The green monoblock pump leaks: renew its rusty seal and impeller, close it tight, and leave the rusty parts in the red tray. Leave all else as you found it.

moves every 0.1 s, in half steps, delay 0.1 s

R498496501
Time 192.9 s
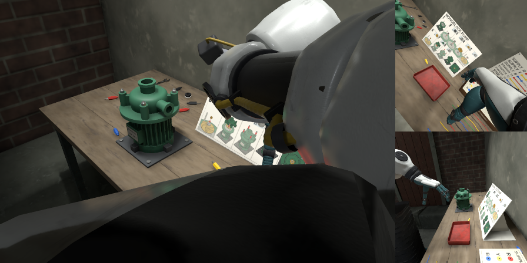C535 R532575348500600500546500589096t515488623i521606624m504606625r487607622l472604602e513508247

R498492500
R496482499e501492494
R496468499e499472496
R496454499e496452499
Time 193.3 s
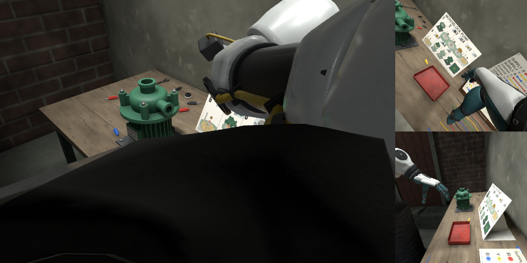C535 R532572348500600500546500589096t515488623i521606624m504606625r487607622l472604602e513507246

R496448499500500498500e493444502
R496440501e489436503
R498446501e491442502
R498454501e495450503
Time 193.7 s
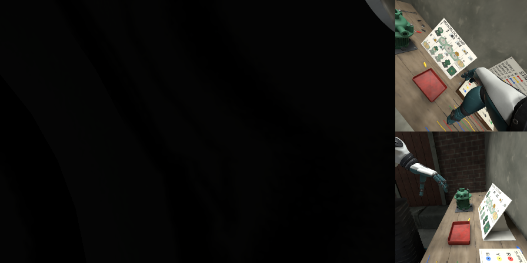C535 R532561347501600500546499589096t515488623i521606624m504606625r487607622l472604602e510493247

R498458501e498454501
R498456501e498454501
R498454501e498454501
R498456500e500456502
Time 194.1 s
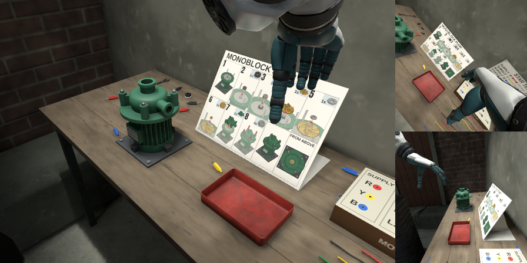C535 R532552348500600500546499589096t515488623i521606624m504606625r487607622l472604602e508481248

R498458500e502458500
R498456501500500500500e502458500
R498458501e501458502
R498458501e502460500
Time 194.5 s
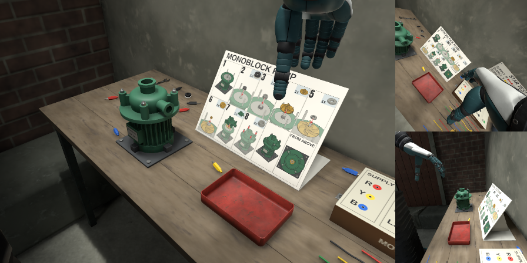C535 R532543348500600500546500589096t515488623i521606624m504606625r487607622l472604602e507470249

R498458501e502460500
R498462501e504464499
R498472501e511474499
hold
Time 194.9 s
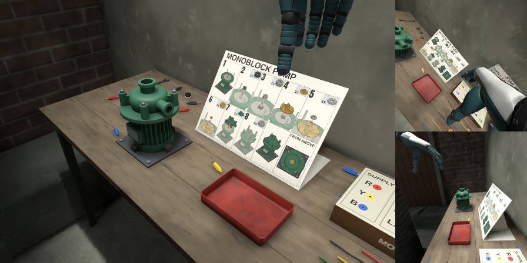C535 R532535348500600500546500589096t515488623i521606624m504606625r487607622l472604602e507461250

hold
hold
hold
R496492501500500500500
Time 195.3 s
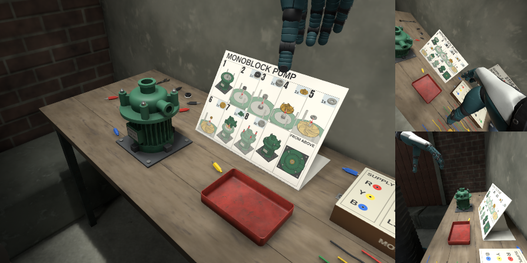C535 R532535348500600500546500589096t515488623i521606624m504606625r487607622l472604602e508459250

hold
R498494501
R502494499
R509492496500500498500
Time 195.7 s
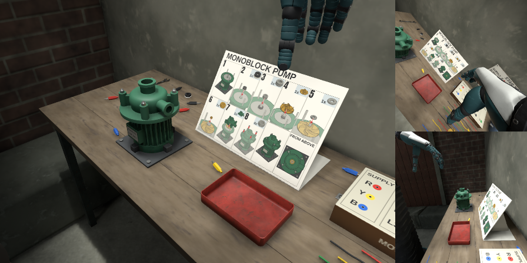C535 R532534348500600500546500589096t515488623i521606624m504606625r487607622l472604602e507459250

R516490494501500496500
R521488491501500494500
R526486486501498494500
R531488483501498494500
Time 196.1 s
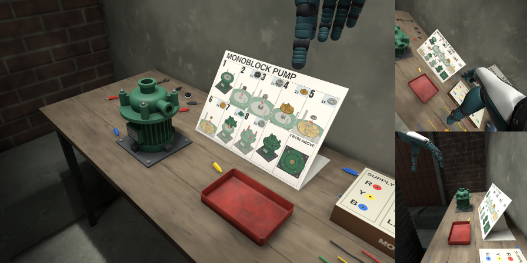C535 R536533346503600501546498589096t515488623i521606624m504606625r487607622l472604602e509462247

R536488480501498494500
R538490479502498492500
R541492475502498492500
R542498473500498494500
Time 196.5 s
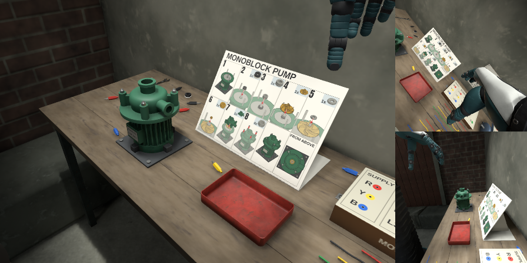C535 R545531341507600503544494590096t515488623i521606624m504606625r487607622l472604602e513471240

R542504473500496494500
R540508473497494495500
R535516474497494497500
R531522477497492497500
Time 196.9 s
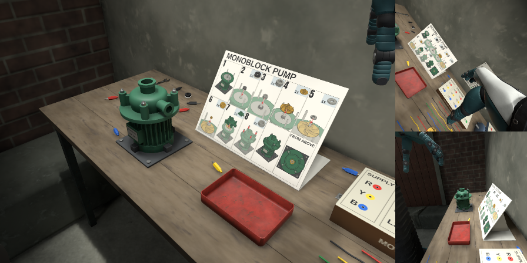C535 R555533335511599502541493591096t515488623i521606624m504606625r487607622l472604602e517487234

R525528482496490499500
R520534486496488501500e509594513
R514538493496486501500e505590520
R506542501495482503500e503594528
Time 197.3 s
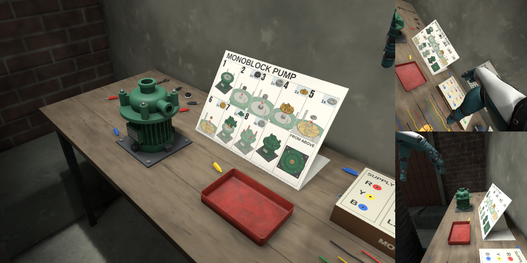C535 R560540331510599501534496594096t515488623i521606624m504606625r487607622l472604602e519508234

R498542508495480505500
R490544516495478505500
R482546522495476505500
R477542527497474505500
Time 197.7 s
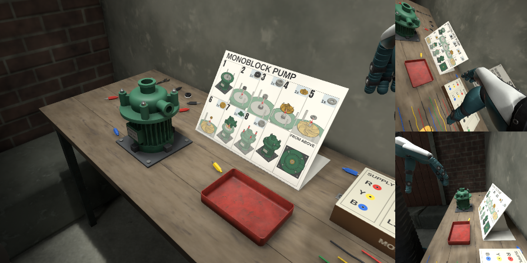C535 R560550333507600499519500598096t515488623i521606624m504606625r487607622l472604602e519528242

R474536531499474506500
R471532534499472504500
R466528537499472504500
R464524536499474504500
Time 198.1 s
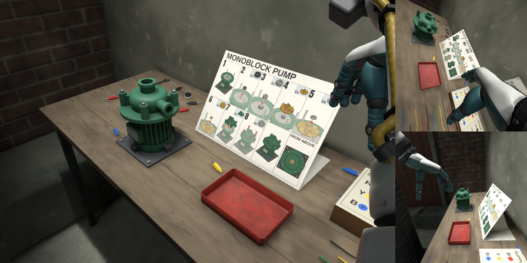C535 R554559340504600499498501600096t515488623i521606624m504606625r487607622l472604602e517542254

R464520536499474504500
R467514533501476502500
R468510529501480502500
R471508524501482502500
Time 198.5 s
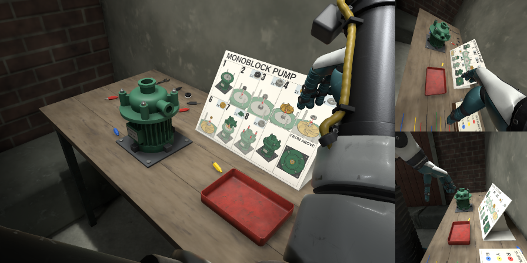C535 R547563347501600499480501598096t515488623i521606624m504606625r487607622l472604602e513550266

R476504521501486502500
R482502516500490500500
R487498509500494500500
hold
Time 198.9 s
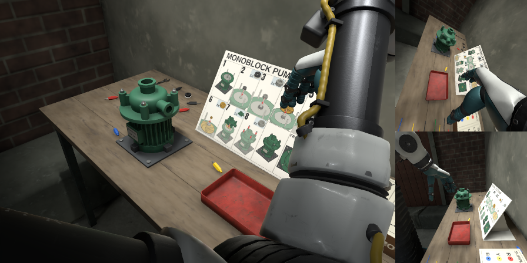C535 R543565352500600500471500596096t515488623i521606624m504606625r487607622l472604602e511553273

hold
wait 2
R496496499
R494494499
hold
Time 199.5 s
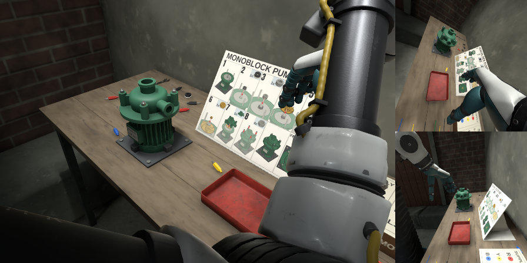C535 R543565352500600500470500596096t515488623i521606624m504606625r487607622l472604602e511554273

R496494499
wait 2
B500500501
B502502507
B507507519
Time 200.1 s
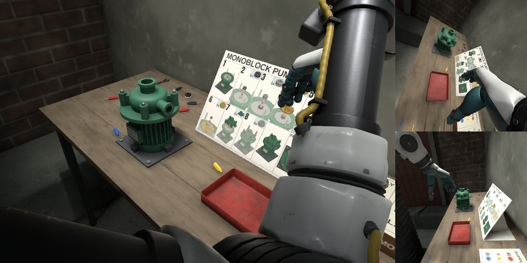C535 R542565352500600500470500595096t515488623i521606624m504606625r487607622l472604602e511554273

B512512533
B516516546
B519520557
B522523565
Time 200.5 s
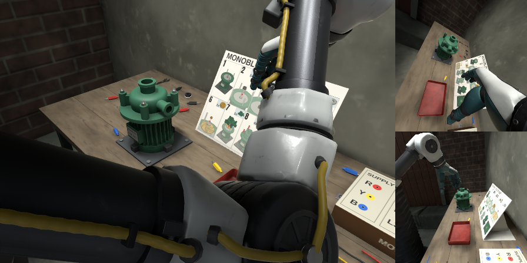C535 R531564374500600500460500592096t515488623i521606624m504606625r487607622l472604602e509554289

B523525571
B524527575
B525527576
B525526574
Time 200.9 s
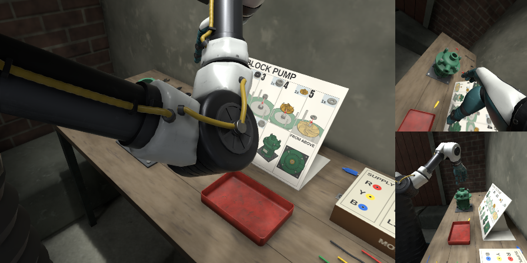C535 R504565413500600500442500581096t515488623i521606624m504606625r487607622l472604602e501554324

B523525570
B520522563
B517519553
B514514540
